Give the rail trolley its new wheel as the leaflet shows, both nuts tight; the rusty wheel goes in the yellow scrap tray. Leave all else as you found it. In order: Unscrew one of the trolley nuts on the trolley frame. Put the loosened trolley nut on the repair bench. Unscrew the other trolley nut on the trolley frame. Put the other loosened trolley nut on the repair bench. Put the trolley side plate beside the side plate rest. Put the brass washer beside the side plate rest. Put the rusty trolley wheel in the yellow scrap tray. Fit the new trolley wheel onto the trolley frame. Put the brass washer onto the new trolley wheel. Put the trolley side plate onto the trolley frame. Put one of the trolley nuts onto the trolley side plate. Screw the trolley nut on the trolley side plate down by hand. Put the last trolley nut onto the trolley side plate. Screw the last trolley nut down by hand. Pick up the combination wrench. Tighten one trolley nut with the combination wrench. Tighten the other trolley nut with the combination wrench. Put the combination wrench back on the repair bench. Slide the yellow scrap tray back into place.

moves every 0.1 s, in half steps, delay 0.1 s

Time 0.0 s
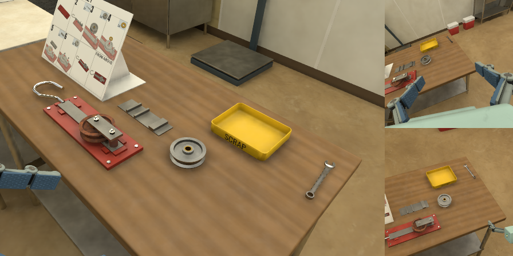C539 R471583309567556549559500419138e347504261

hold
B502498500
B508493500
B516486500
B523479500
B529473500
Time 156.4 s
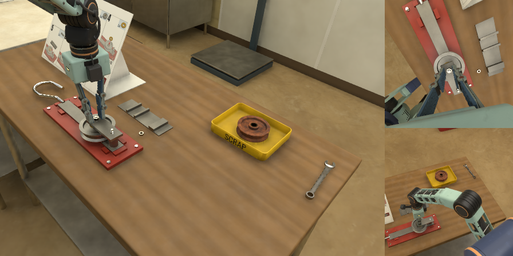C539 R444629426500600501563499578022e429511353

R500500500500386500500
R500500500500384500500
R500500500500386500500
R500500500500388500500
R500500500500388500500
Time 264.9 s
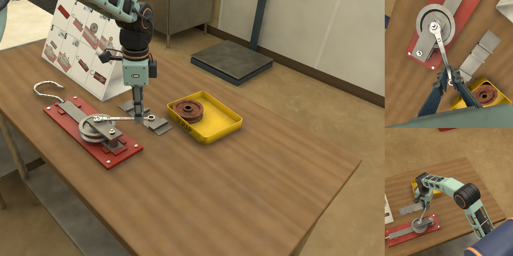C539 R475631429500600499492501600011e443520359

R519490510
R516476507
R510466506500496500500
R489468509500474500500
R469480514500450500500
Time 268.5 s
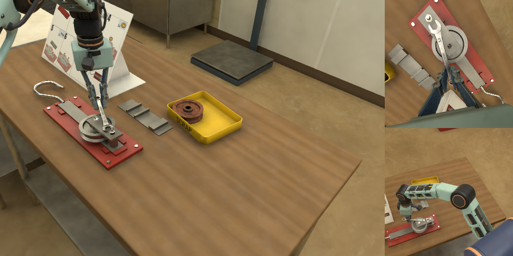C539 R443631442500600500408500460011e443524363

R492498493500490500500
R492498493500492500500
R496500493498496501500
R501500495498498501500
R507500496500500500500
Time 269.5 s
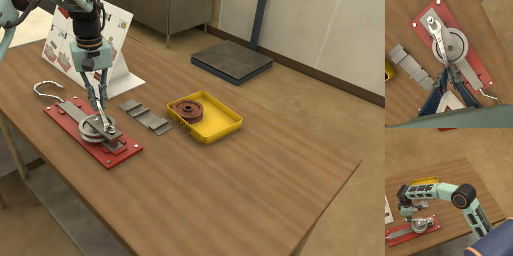C539 R444631442500600500408500460011e444523362

R512502497499510498500
R514502496499510498500
R513500495497512499500
R515500494497512499500
R514502492497510499500
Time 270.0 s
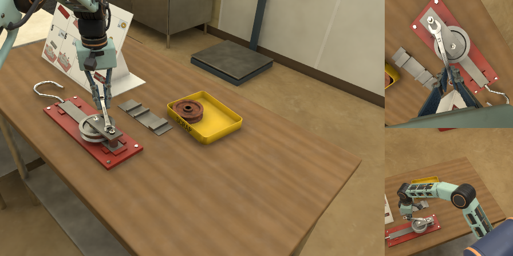C539 R446631443500600501405500468011e444524363

R514502492497510499500
R513502490497508499500
R507500492
R504500491500502500500
R504500491
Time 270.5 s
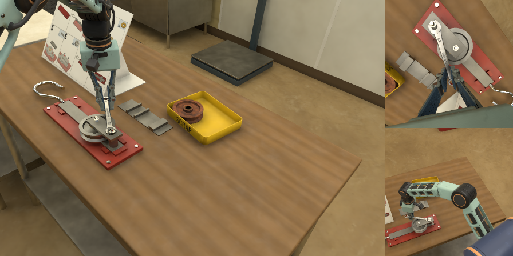C539 R449631441500600500404500472011e444524362

R503500494
R501500495
hold
hold
R506500499498508501500
R514500501498516501500
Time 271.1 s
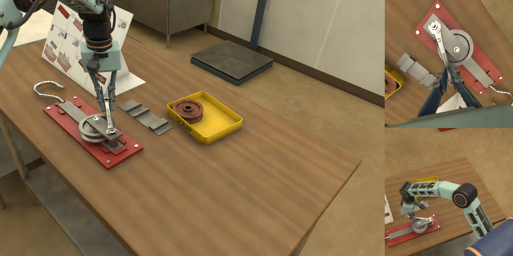C539 R449631441500600500404500473011e445524362

R522500501499524498500
R527500503499530498500
R532500502500536500500
R537500499500540500500
R537500497499540498500
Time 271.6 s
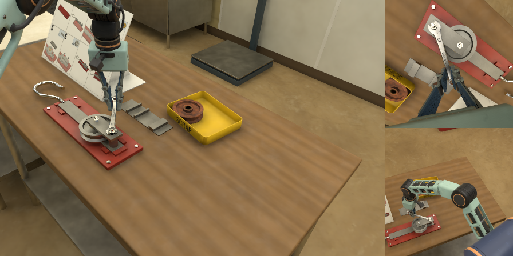C539 R456631442500600500400500497011e446525363

R538500494499540498500
R537500492499540498500
R538500490499542498500
R536500486499542498500
R535500484500542500500e512498493
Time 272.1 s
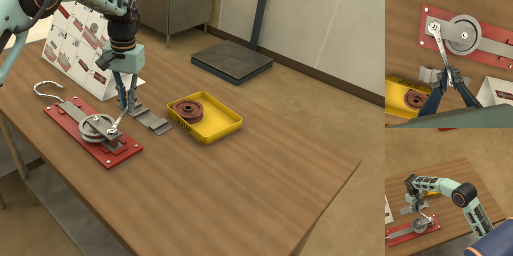C539 R465631441500600500404500527011e447526363

R533502481498542501500
R534502478497542499500
R533502476497542499500
R531500473497542499500
R530500471497542499500
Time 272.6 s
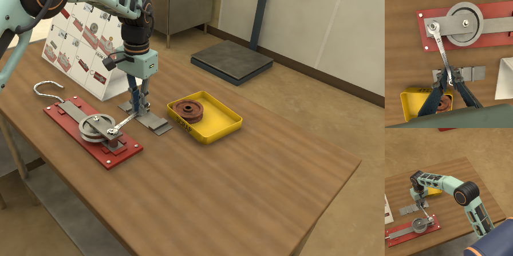C539 R475631437500600501420499560011e450525360

R528500468497544499500
R527500466497544499500
R523500464497544499500
R522502462497544499500
R518502459496544500500
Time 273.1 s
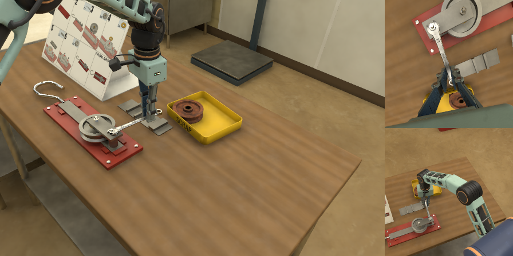C539 R482631430500600501445499584012e449521357

R516502456496544500500
R512502456497544502500
R509500456497544502500
R506502455496544500500
R503502454496542500500
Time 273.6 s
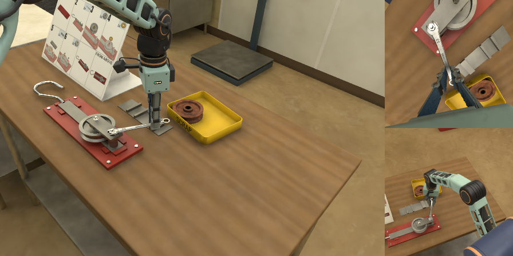C539 R486631421501600501477499597012e448517353

R500502456497538502500
R498502462495534503500
R496504470495526503500
R494504478495518503500
hold
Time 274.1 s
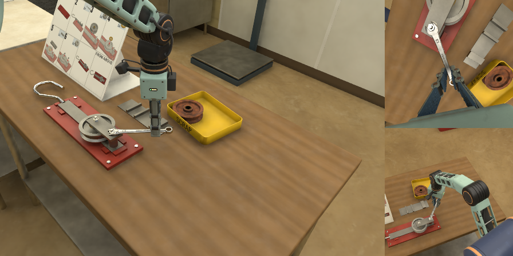C539 R487630415501600502500498600012e446515351

hold
hold
R493502495497498502500
R491502505497490502500
R492502514497486502500
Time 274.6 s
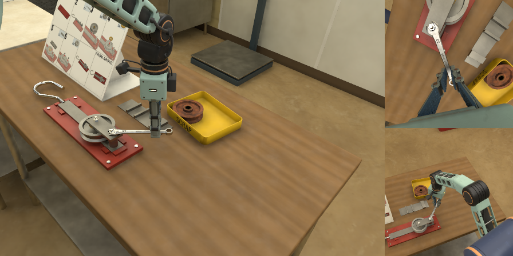C539 R487631414501600500497500600011e447515351

R490502519499484503500
R496500516501490502500
R502500511
R510500510
R520498514
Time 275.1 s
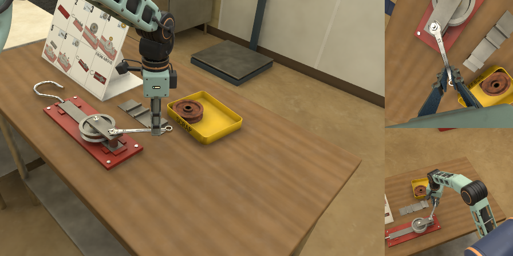C539 R487631417500600499487501599011e448517353

R520496514
R520488514
R515474510
R517462502502504499500
R543472487503528498500
